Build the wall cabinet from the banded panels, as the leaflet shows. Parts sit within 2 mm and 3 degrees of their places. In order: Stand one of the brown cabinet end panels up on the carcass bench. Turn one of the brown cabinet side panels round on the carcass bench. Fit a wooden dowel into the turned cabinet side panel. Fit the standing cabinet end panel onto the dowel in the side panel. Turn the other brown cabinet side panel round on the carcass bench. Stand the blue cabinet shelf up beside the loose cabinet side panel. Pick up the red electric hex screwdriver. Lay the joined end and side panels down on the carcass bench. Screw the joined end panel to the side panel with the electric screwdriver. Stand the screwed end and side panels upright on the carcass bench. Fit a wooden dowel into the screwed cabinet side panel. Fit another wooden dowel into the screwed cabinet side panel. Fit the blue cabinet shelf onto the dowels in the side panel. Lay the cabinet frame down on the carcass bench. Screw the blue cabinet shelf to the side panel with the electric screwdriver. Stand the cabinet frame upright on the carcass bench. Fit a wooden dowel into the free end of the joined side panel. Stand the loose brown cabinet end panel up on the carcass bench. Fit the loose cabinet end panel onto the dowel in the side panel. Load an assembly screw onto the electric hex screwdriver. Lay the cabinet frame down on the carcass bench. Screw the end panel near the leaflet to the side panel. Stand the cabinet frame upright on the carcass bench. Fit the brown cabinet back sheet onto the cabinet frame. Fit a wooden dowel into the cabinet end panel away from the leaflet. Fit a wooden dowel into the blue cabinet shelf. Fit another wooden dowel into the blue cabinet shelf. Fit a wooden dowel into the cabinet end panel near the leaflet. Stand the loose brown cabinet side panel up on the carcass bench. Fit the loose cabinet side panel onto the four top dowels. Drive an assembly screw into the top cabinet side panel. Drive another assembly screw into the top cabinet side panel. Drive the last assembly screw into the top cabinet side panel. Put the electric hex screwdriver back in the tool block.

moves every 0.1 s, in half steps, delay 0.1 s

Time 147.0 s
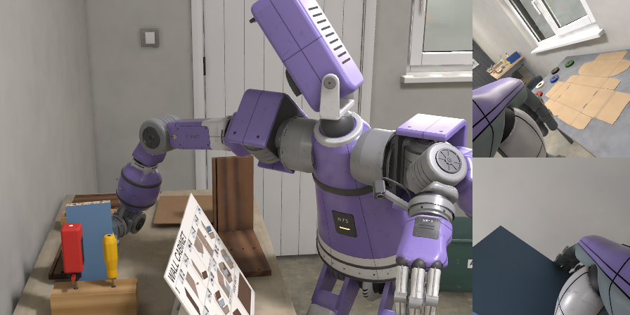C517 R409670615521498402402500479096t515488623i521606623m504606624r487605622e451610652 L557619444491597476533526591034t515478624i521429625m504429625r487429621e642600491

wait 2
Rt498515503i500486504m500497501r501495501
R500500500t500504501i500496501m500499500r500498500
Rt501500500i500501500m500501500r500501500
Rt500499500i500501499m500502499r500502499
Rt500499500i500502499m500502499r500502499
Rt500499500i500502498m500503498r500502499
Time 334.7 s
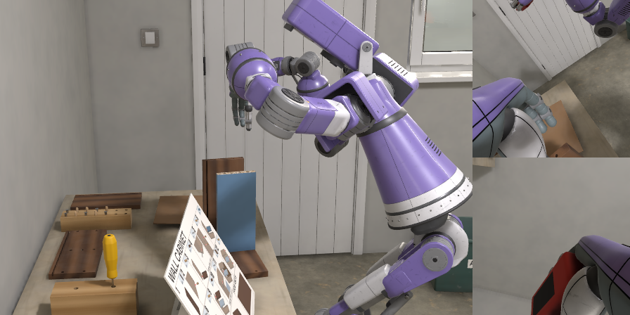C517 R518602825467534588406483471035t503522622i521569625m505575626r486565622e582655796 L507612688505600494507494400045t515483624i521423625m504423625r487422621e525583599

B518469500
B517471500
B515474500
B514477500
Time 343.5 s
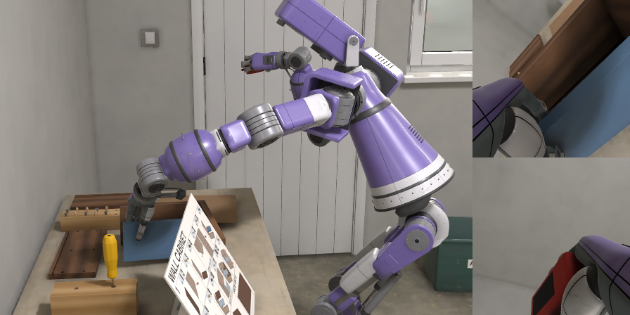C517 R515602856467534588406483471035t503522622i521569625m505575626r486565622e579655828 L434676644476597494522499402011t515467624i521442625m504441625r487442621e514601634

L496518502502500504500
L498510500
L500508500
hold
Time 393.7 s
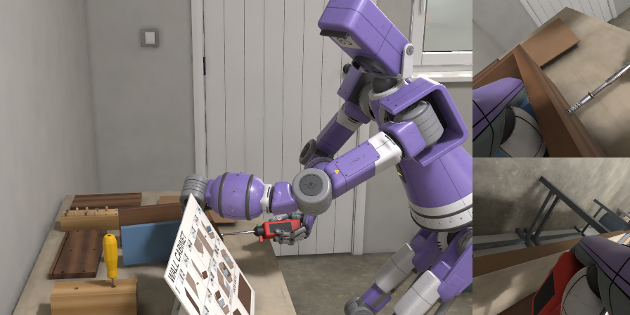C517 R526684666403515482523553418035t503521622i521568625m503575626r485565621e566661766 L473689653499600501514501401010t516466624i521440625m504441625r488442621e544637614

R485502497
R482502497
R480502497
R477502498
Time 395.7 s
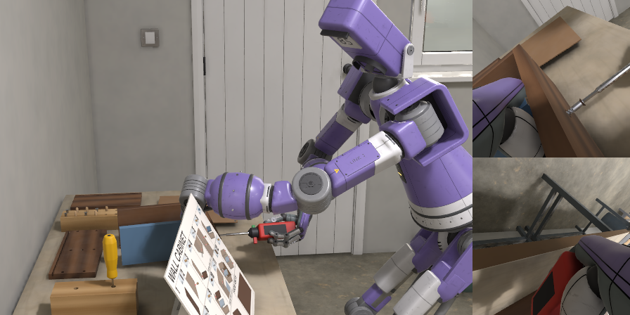C517 R522685665403513482522554419035t504521623i522568625m505574626r486565621e564660765 L472689652499600501515501401010t515466624i520440625m504441625r488442621e544636615

R474502498
R472502497
hold
R474500498
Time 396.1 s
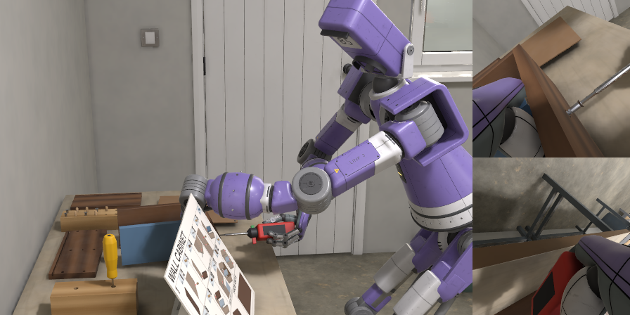C517 R521685665403513482522554419035t504521622i522568625m505574626r486565621e564660765 L472689652499600501515501401010t514466624i520440625m504441625r488442621e544636615

R474500498
R474502498
R474502498
R474502498
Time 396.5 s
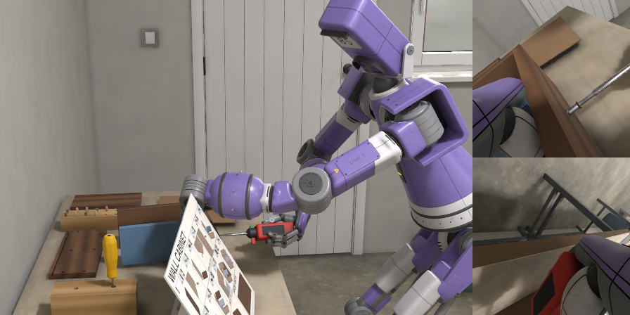C517 R521685665403513482522555419035t503521622i522567625m505574626r486566621e563660765 L472689652499600501515501401010t514466624i520440625m504441625r488442621e544636615

R472500497
hold
R474500498
R472502497
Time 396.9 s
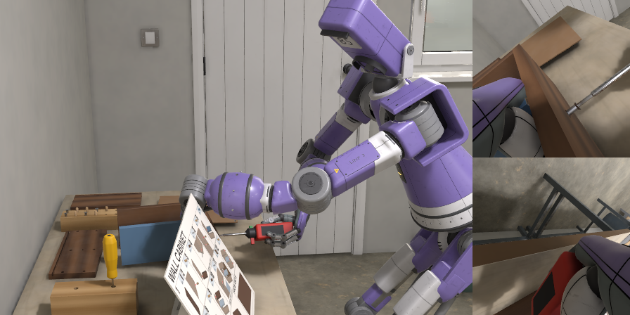C517 R520685665403513482522555419035t503521622i522567625m505574626r486566621e563660765 L472689652499600501515501401010t514466624i520440625m504441625r488442621e544636615

hold
hold
hold
R471500499 L508532499
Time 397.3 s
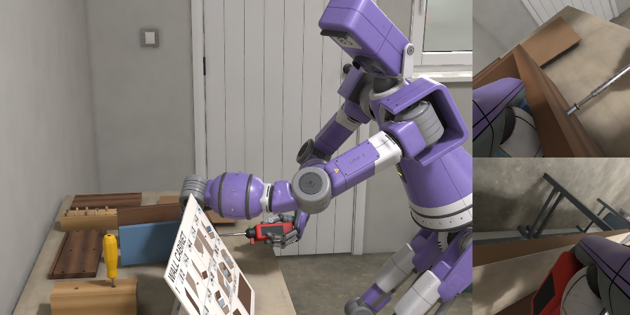C517 R520686665402513482522555419035t503521622i522567625m505574626r486566621e563660764 L472689652499600501515501401010t514466624i520440625m504441625r488442621e544636615

hold
hold
hold
hold
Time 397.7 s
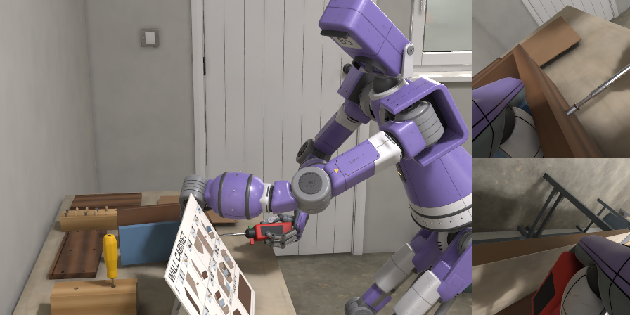C517 R520686665403513482522555419035t503521622i522567625m505574626r486566621e563660765 L472689652499600501515501401010t514466624i520440625m504441625r488442621e544636615

hold
R472502497
hold
hold
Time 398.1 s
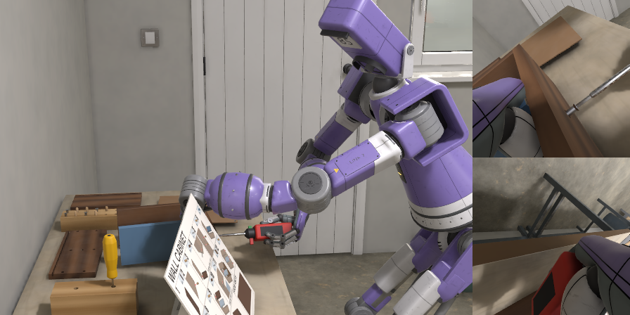C517 R520686664402513482522555419035t503521622i522567625m505574626r486566621e563660764 L472689652499600501515501401010t514466624i520440625m504441625r488442621e544636615

R472500497
hold
L508534499
hold
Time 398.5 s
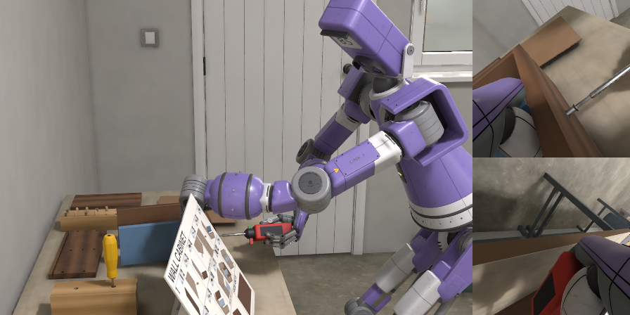C517 R519686664402513482522555419035t503521622i522567625m505574626r486566621e563660764 L472689652499600501515501401010t514466624i520440625m504441625r488442621e544636615

hold
hold
hold
hold
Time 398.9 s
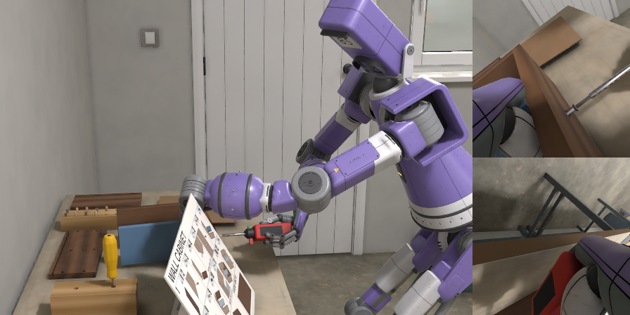C517 R519686664402513482522555419035t502521622i522567625m505574626r486566621e563660764 L472689652499600501515501401010t514466624i520441625m504441625r488442621e543636615

R473500500
R471500499
hold
hold
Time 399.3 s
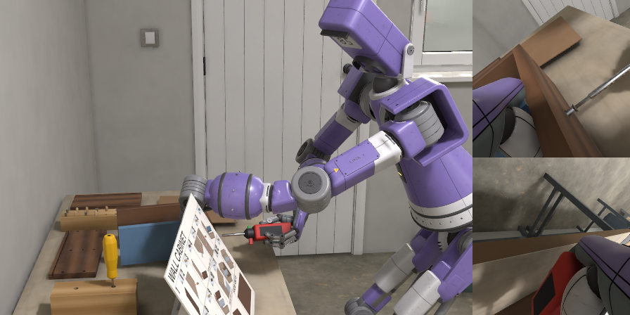C517 R519686664403513482522555419035t502521622i522567625m505574626r486566621e562660764 L472689652499600501515501401010t514466624i520441625m504441625r488442621e543636615

hold
R472502497
hold
R471502499
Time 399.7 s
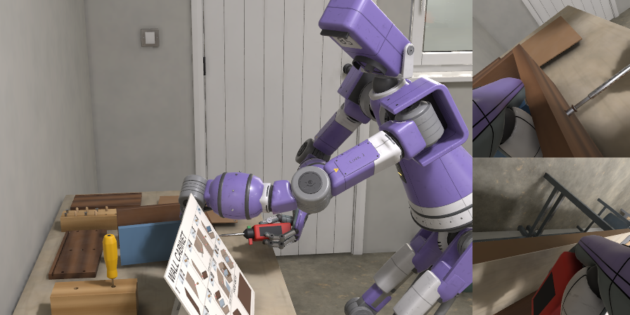C517 R519686664402513482522555419035t502521622i522567625m505574626r486566621e562660764 L472689652499600501515501401010t514466624i520441625m504441625r488442621e543636615

hold
hold
hold
hold
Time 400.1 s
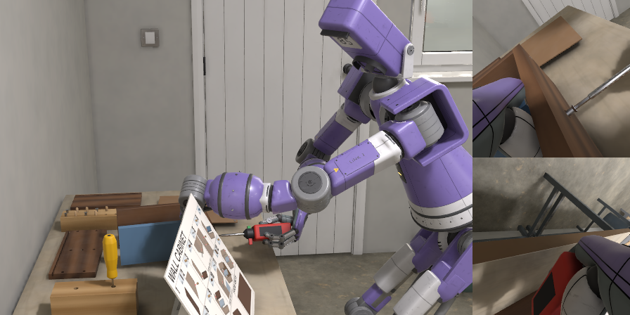C517 R519686664403513482522555419035t502521622i522567625m505574626r486566621e562660764 L472689652499600501515501401010t514466624i520441625m504441625r488442621e543636615

hold
hold
hold
hold
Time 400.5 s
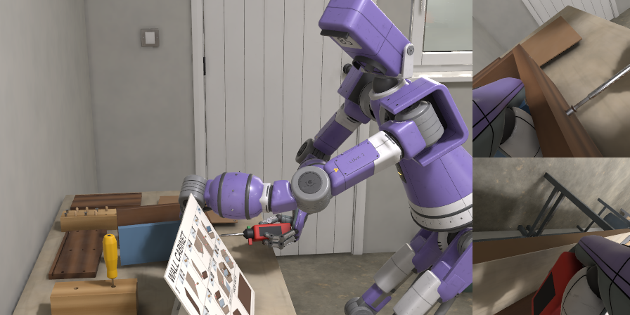C517 R519686664402513482522555419035t502521622i522567625m505574626r486566621e562660764 L472689652499600501515501401010t514466624i520441625m504441625r488442621e543636615

R471500499
hold
hold
R471502499
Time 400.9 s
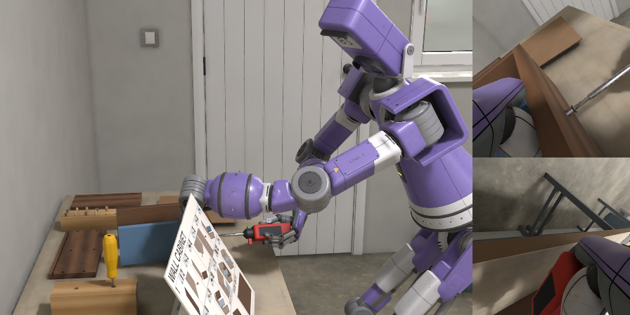C517 R519686664403513482522555419035t502521622i522567625m505574626r486566621e562660764 L472689652499600501515501401010t514466624i520441625m504441625r488442621e543636616

hold
hold
hold
hold
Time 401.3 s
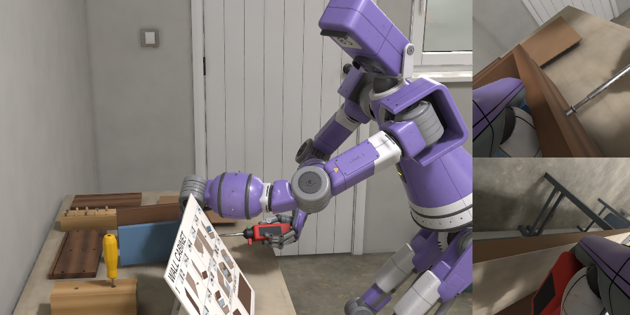C517 R518686664402513482522555419035t502521622i522567625m505574626r486566621e562660764 L472689652499600501515501401010t514466624i520441625m504441625r488442621e543636616

hold
R471502499
hold
hold
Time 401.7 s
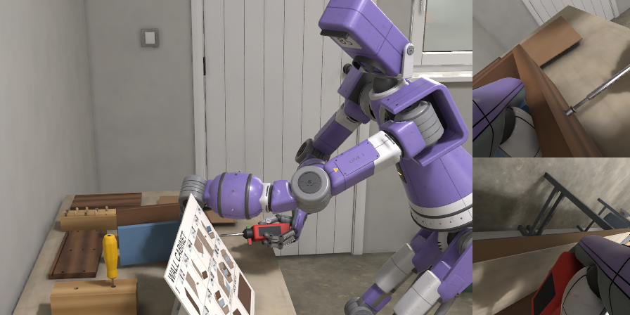C517 R518686664403513482522555419035t502521622i522567625m505574626r486566621e562660764 L471689652499600501516501401010t513466624i520441625m504441625r488442621e543636616

hold
hold
hold
hold
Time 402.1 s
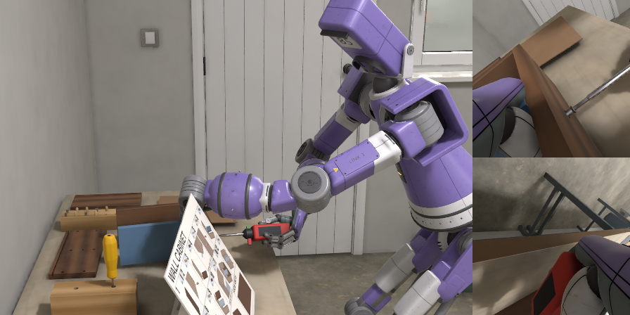C517 R518686664403513482522555419035t502521622i522567625m505574626r486566621e562660764 L471689652499600501516501401010t513466624i520441625m504441625r488442621e543636616

hold
hold
R472500497
R471502499
